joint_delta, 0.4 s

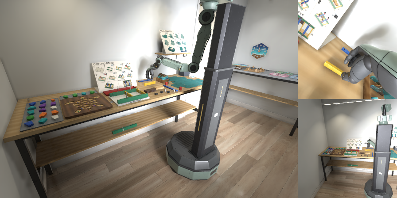R joints -35 1 103 -20 -70 31, 527 251 72, 4 1 -100, 100 8 4, 32, tips 20 30 149, 31 82 150, 9 81 150, -13 48 79. Torso joints 789. Base. Camera -779 1112 488, 77 -50 -39, -54 -84 1

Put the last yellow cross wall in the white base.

R499498483491519511501t500500500i500500500m500500500r500500500 B500500500
